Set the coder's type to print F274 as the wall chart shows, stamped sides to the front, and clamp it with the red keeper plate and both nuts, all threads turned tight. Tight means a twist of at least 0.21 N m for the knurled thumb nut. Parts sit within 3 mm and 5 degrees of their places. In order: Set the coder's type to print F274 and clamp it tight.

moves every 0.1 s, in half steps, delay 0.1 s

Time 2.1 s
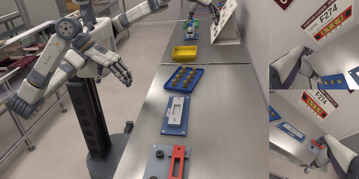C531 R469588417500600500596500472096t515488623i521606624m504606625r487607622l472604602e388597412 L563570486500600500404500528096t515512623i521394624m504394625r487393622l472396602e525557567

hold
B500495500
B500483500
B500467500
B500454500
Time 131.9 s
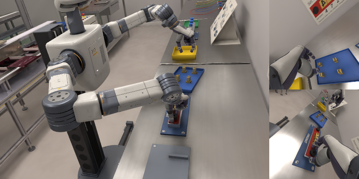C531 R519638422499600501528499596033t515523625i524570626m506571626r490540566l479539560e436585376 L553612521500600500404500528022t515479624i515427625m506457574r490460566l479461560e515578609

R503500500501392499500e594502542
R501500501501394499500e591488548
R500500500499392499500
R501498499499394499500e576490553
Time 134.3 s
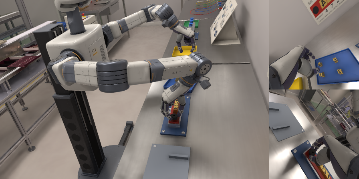C531 R519638422499600502401499484020t515528624i524564625m506564625r490540563l479539557e472574399 L553612521500600500404500528022t515479624i515427625m506457574r490460566l479461560e515578609

R500500500499574501500e488508487
R500500500500598503500t501512497r500500497l500500498
R499500499500606503500l500500498e464508465
R499500499499608501500t502514496i499494498m500493497r500501497l500500498
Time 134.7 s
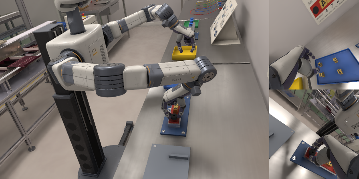C531 R519638422499600502407498537020t515528624i524563625m506564626r491540560l479540554e470576396 L553612521500600500404500528022t515479624i515427625m506457574r490460566l479461560e515578609

R500500500499606501500t502515496i499493498l500501498e441504451
R500500500499606501500
R499500499499608501500i498493498m499492497r499501498l500501499e419494449
R499500499500608500500t503514496l500501499
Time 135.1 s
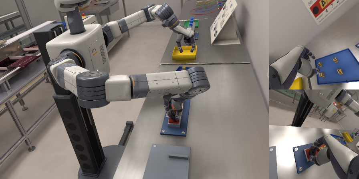C531 R519638422498600501461498592020t514529624i525563625m507564625r491541557l479540552e458577387 L553612521500600500404500528022t515479624i515427625m506457574r490460566l479461560e515578609

R499500499500608500500e405488456
R499500499499606499500r500502499l500501499
R499500499497606500500
R500500500500598500500e433476485
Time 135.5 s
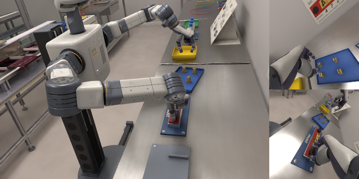C531 R519638422498600501547500588020t515529624i524564625m506564625r490543556l478542551e435574377 L553612521500600500404500528022t515479624i515427625m506457574r490460566l479461560e515578609

R500500500500584500500
R500500500499576499500
R499500501497568500500
R497500500499566501500e486482502
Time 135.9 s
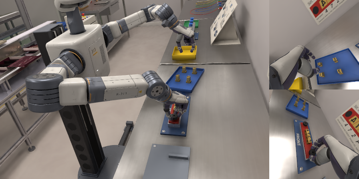C531 R519638422499600502585500553020t515529624i524564625m506563625r490543556l478542551e428569376 L553612521500600500404500528022t515479624i515427625m506457574r490460566l479461560e515578609

R497500500500564503500e496506498
R497502500499568501500e503524495
R499500501499578501500e517532495
R500500500499584501500e533526500
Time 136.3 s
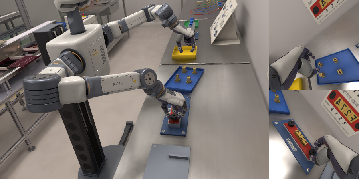C531 R519638422499600502600501507019t515529624i524564625m506563625r490543556l478542551e427569376 L553612521500600500404500528022t515479624i515427625m506457574r490460566l479461560e515578609

R500500500497592503500
R499500501497602503500
R500500500497608503500
R500500500497608503500e599476548
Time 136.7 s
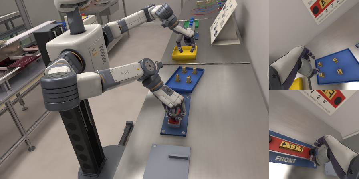C531 R519638422499600502581502441020t516529624i524564625m506563625r490543556l478542551e438571378 L553612521500600500404500528022t515479624i515427625m506457574r490460566l479461560e515578609

R500500500498606504500e595474555
R499500501498608504500e587478559
R499500501498610504500
R499500501498608504500e568494555
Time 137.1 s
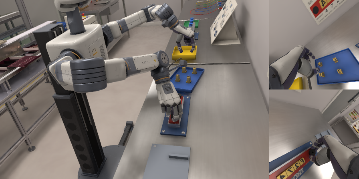C531 R519638422499600502515502401020t516529624i524563625m506563625r490543556l478542551e457566389 L553612521500600500404500528022t515479624i515427625m506457574r490460566l479461560e515578609

R499500501498606504500e555484553
R499500501498606504500e547478552
R500500500500584503500e529484536
R500500500499558501500t500515496m500494498e516486524
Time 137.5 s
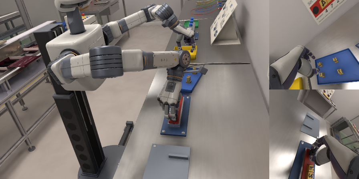C531 R519638422499600502442500419020t516529624i524563625m506563625r490543556l478542551e469564400 L553612521500600500404500528022t515479624i515427625m506457574r490460566l479461560e515578609

R499500501499546501500e516460539
R499500501500544503500e517430565
R499500501500540500500e516430572
R500498500500524500500e507460544
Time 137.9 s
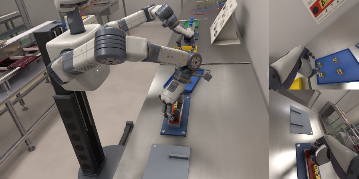C531 R519638422498600501417499444020t515529624i524563625m506563625r490543556l478542551e473555409 L553612521500600500404500528022t515479624i515427625m506457574r490460566l479461560e515578609

hold
R499500499
hold
Rt501510497i499495498m500495498
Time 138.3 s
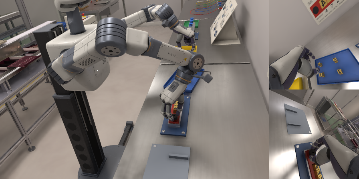C531 R519638422498600502414499450020t515529624i524563625m506563626r490543556l478542551e475550415 L553612521500600500404500528022t515479624i515427625m506457574r490460566l479461560e515578609

Rt500503499i500499499m500499499
Rt500499500i500502500m500501500
Rt500497500i500504500m500504500
Rt500495500i500506500m500507500
Rt500495500i500506500m500507500r500499502l500499501
